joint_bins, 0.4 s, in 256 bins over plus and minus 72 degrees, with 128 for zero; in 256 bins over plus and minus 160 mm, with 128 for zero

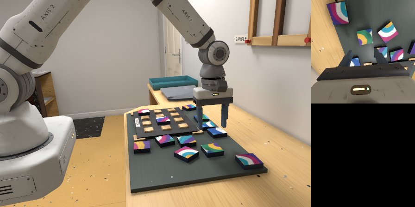R joints 1 39 100 1 41 -83, 615 -4 894, 1 1 -100, -99 14 -1, 66. Torso joints 509. Base. Camera 311 -566 1156, 20 94 -28, 97 -23 -6

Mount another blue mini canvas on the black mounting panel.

143 139 111 128 134 115 154 128 128 128 128
